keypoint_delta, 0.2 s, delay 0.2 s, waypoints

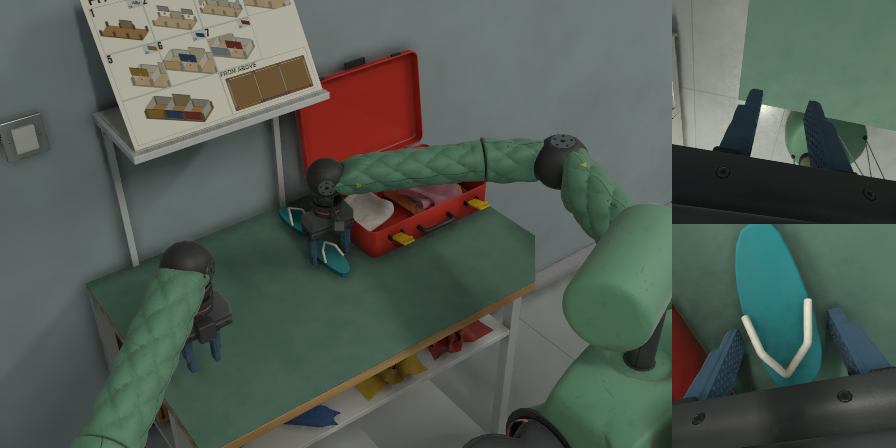R -55 1162 1511, -1 100 1, -86 0 -50, 73. L -270 1036 1050, 0 100 0, 83 0 56, 37. Camera 1978, -2 58 81, 100 3 0

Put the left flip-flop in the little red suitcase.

R500500501494500496505500500 L500500500500501500500500499
